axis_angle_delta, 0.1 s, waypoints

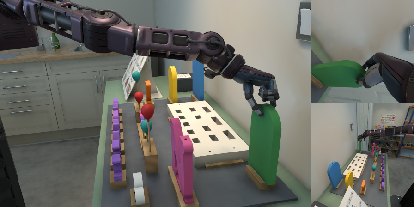R 472 -716 209, -11 -50 -86, 89 -43 14, 7, tips 12 25 104, 14 52 105, 6 37 60, -8 34 53, -18 33 48. Base. Camera -62 -1059 463, 51 79 -36, 83 -56 -6

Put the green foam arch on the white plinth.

position: 0.0 0.0 0.1; rotation: 0.98 -0.11 -0.13 0.2; gripper: 0.0; thumb: 0.1 1.1 -0.3; index: 0.1 -1.0 -0.3; middle: 0.0 0.0 -0.5; ring: 0.0 0.0 -0.2; little: 0.0 0.0 -0.3
base: 0.1 0.1 0.1
